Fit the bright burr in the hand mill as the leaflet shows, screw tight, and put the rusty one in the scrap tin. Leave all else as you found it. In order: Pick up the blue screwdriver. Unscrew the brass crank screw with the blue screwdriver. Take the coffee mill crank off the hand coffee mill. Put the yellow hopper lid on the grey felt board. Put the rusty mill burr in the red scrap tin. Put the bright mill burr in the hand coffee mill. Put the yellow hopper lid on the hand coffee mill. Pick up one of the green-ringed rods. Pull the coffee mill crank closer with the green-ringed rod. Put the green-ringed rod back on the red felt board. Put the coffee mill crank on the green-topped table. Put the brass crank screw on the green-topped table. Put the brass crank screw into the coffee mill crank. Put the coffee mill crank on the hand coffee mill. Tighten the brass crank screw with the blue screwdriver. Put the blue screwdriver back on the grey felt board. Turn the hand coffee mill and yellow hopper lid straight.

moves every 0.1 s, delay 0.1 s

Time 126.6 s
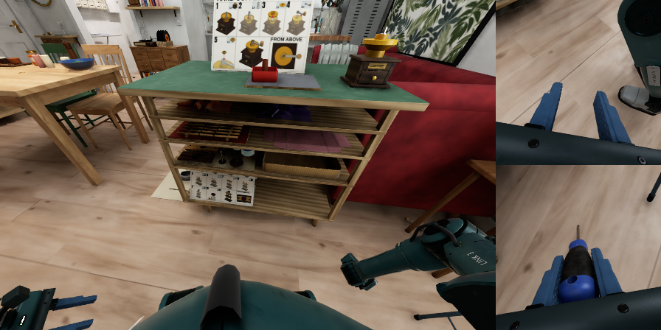C540 R619694308560574530544501410032e603581282 L402637266563571531544500410040e398587181 E494540

B553486499
B551486499
B543488499
B529492499
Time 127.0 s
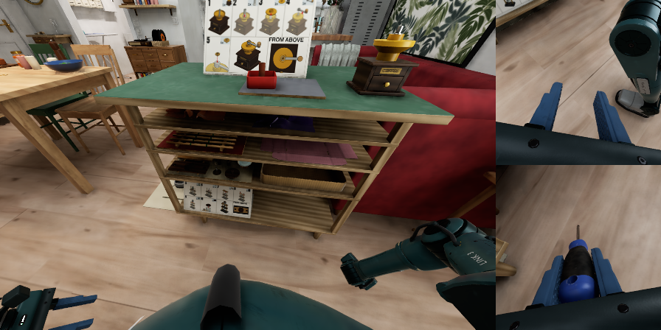C540 R619695308560574529544500410032e603581282 L402637266563571531544500410040e398587181 E494540

B513497499
hold
hold
hold
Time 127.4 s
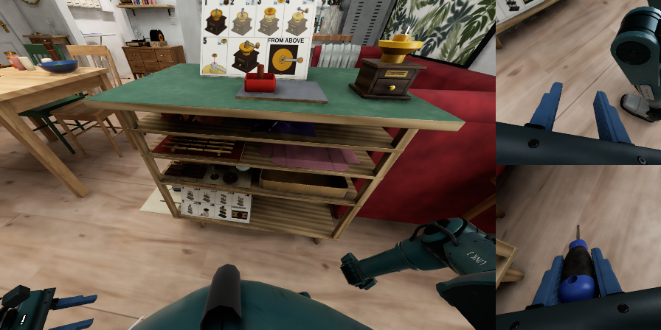C540 R619694308560574530544500410032e603581282 L402637266563571531544500410040e398587181 E494540

hold
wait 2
L501501502
L502503506499498500500
L505506513498496501500
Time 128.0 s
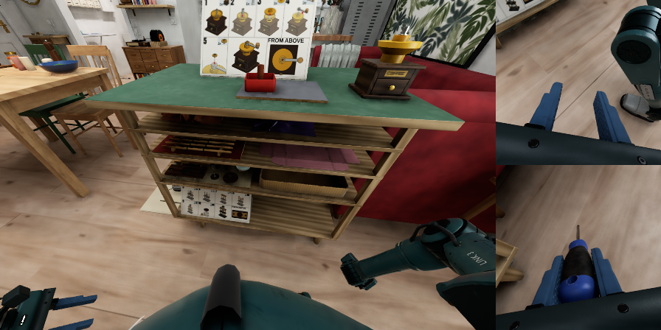C540 R619694308560574530544500410032e603581282 L403638267563571531544500410040e398587182 E494540

L508509521497494501500e500510512
L511510529496492501500e501514517
L515511536496490502500e501516521
L518509544497488502500
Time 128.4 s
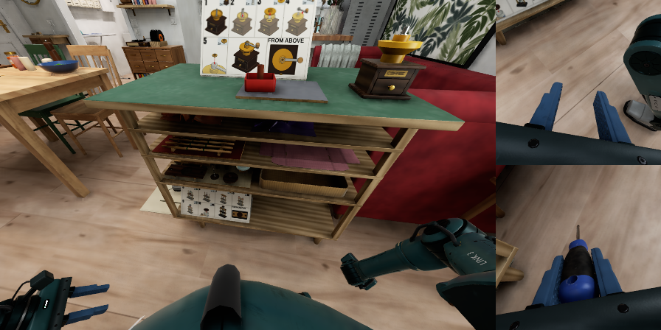C540 R619694308560574530544500410032e603581282 L406642277559573534553496415040e398593188 E494540

L521506551498486502500
L524501557500485502500e500516534
L527495562502484501500e499514537
L530487565505484500500e499513540
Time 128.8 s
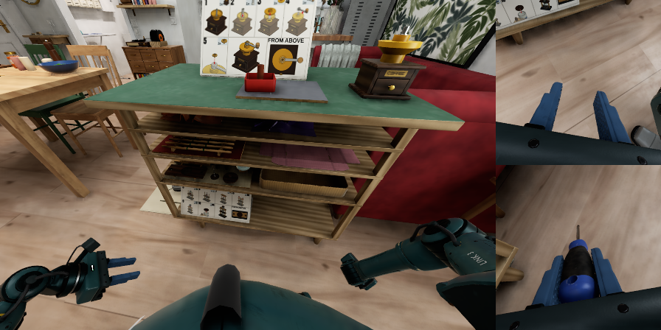C540 R619694308560574530544500410032e603581282 L416644299549576543569497428040e398599203 E494540

L534478567508485499500e500511543
L538469567511485498500e500507544
L541461564513486496500e500503545
L543454558515489494500e500501544
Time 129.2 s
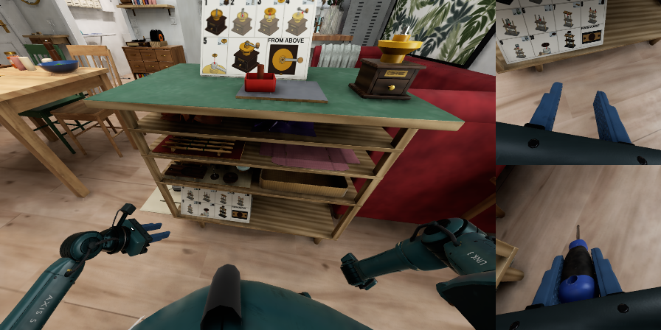C540 R619694308560574530544500410032e603581282 L431634327539569562583503444040e398603222 E494540

L545449550516492492500e499498542
L546447542516495490500e499494540
L545447533516497490500e499492537
L543450525515499490500e499490533
